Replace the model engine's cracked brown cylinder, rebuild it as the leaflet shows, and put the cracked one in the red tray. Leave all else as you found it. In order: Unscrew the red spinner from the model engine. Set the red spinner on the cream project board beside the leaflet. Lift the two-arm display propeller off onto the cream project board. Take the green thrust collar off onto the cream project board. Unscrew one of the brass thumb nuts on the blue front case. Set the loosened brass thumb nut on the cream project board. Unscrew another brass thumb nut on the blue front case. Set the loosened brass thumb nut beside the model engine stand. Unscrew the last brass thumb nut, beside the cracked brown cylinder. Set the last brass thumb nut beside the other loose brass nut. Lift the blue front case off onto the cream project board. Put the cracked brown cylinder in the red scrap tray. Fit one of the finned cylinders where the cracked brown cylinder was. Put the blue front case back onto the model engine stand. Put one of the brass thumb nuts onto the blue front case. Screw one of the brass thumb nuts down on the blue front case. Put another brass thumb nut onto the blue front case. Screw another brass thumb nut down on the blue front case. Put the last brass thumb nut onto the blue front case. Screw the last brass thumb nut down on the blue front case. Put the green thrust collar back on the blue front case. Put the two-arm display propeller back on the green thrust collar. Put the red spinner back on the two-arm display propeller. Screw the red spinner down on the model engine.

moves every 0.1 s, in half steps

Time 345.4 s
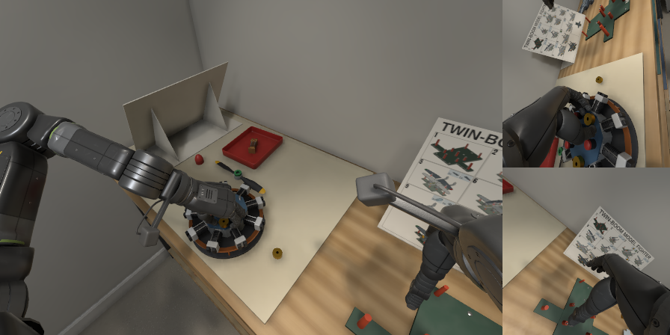C543 R551582286500600500566500575096t515488623i521606624m504606625r487607622l472604602e553572201 L471615328497597523400498494027t515474625i524432625m506433626r490460566l479461559e377556348

L503496500502402497500t500494500i500505500m500506500
L503496500501416498500t500495500i500507500m500506500e582454480
L503496500501446498500t500500499i500507500m500501500
L500498497500494500500t501500499i500506499m500500499
L497498498499538502500t502492498i500502499m500504498
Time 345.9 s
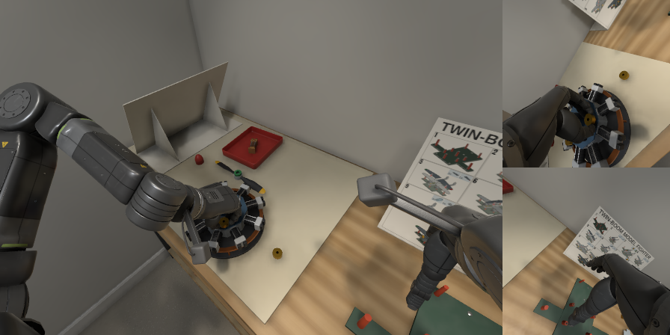C543 R552581285500600500566500575096t515488623i521606624m504606625r487607622l472604602e553572201 L472615328486597520419500442020t514473625i524439626m507438626r490460566l479461559e392548345

L494498498499576502500t502485497i499503498m499507497r500499498l500499498e424540519
L491498498498594503500t502485497r500500497l501500497
L494498498498596503500i499505499l501499497
L496498499496590505500t500486496i499508498m500508497r500500497l501499497
L497498500498586506500t499485496m500509497r500500497e473536509
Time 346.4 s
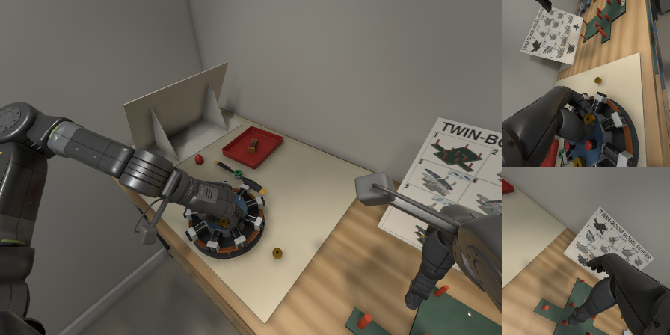C543 R551581286500600500566500575096t515488623i521606624m504606625r487607622l472604602e553572201 L471615328500597523401497513016t516470625i524438626m506438626r490460562l479460556e375559349

L497498500499588507500t499484495i498508497r500500497l500500498
L497498500502592507500r500500497l500500498e515548517
L497498500504594508500t499488497i499505499m500505498r500500498
L497498500503580505500t500497499i500501500m500501499r500500501l500500501
L498498499502562504500t500501500i501500500m500499500
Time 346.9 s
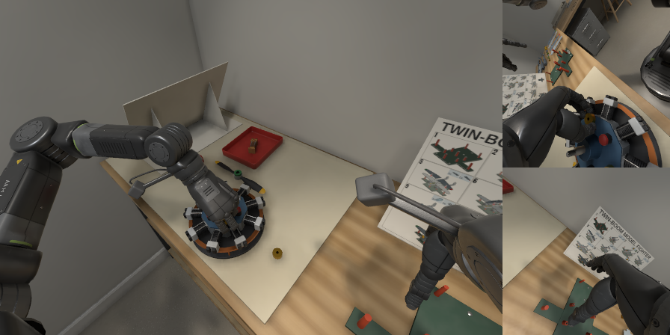C543 R551581286500600500566500575096t515488623i521606624m504606625r487607622l472604602e553572201 L471615328511597520437491577017t517470625i524438626m505439626r491460559l479460553e378569352

L498498499502534501500t499501500i500499500m500498500
L497500498502514501500t499502500i500498500m500498500
Lt499502500i500497500m500497500
Lt499504500i500494500m500494500r500500501l501500501
L498498499t499503500r500500502l501501502
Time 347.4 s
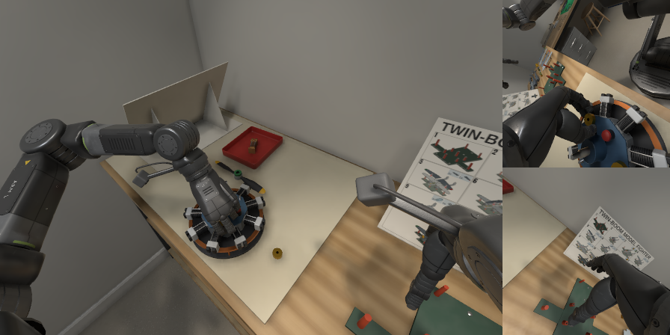C543 R551581285500600500566500575096t515488623i521606624m504606625r487607622l472604602e553572201 L471615328513597519450490586025t516474625i525434626m505435626r491460561l479460555e380570353

Lt499501500i499497500m501497500r500499503l500501504
Li499500500r499499503
L500498500500486500500r499500502
L500496500498464499500r500500502l500500501
L498496499498440496500e472480491
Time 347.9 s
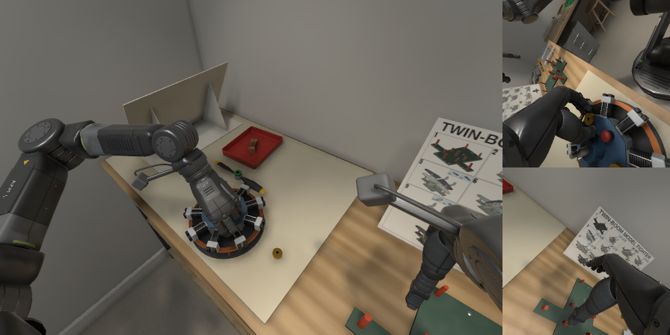C543 R551581286500600500566500575096t515488623i521606624m504606625r487607622l472604602e553572201 L471615328511597520441490580029t516475625i524432626m506432626r490459565l478461559e379570353

L500498497499422494500r500500501
L500498497499412492500
L502498497499412492500
L501496498499412492500e504460488
L502498497502412491500
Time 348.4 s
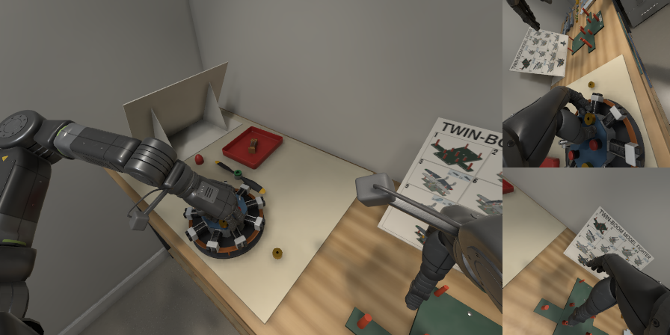C543 R551581286500600500566500575096t515488623i521606624m504606625r487607622l472604602e553572201 L471615328501597523402496521029t516475625i524432626m506432626r490459566l478461559e374562350

L502498497502406491500t499493500i500507500m500506500
L504496498502400494500
L504496501501404496500t500493499i500507499m500506499e588448483
L503496500501422498500t501498499i500503499m500506499
Lt501492498i500503499m500503499
